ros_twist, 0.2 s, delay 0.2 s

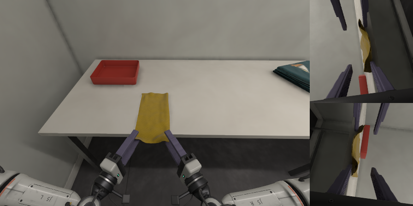R 414 -54 832, 90 43 -5, 5 0 100, 53. L 417 83 829, 91 -42 -5, -6 0 -100, 51. Base. Head 0 45. Camera 151 0 1305, 71 0 -71, 0 -100 0

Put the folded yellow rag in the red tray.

right_twist: {linear: {x: 0.002, y: -0.001, z: -0.029}, angular: {x: 0.00, y: 0.00, z: 0.00}}
right_gripper: {position: 0.023}
left_twist: {linear: {x: 0.004, y: 0.000, z: -0.029}, angular: {x: 0.00, y: 0.00, z: 0.00}}
left_gripper: {position: 0.023}
cmd_vel: {linear: {x: 0.000, y: 0.000}, angular: {z: 0.00}}
head: {pan: 0.00, tilt: 0.00}
